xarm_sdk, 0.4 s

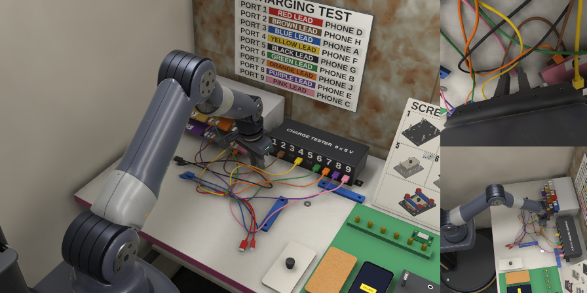R 662 9 21, 20 -6 -98, 27 96 -1, 19. Base. Camera -325 -537 980, 65 44 -62, 55 -83 -2
arm.set_servo_cartesian([662.3, 8.8, 21.1, -179.5, 11.9, 164.2])
arm.set_gripper_position(145)
base.move(0.0, 0.0, 0.0)

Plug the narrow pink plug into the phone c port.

arm.set_servo_cartesian([661.7, 7.9, 11.7, -179.5, 11.9, 164.2])
base.move(0.1, 0.0, 0.0)
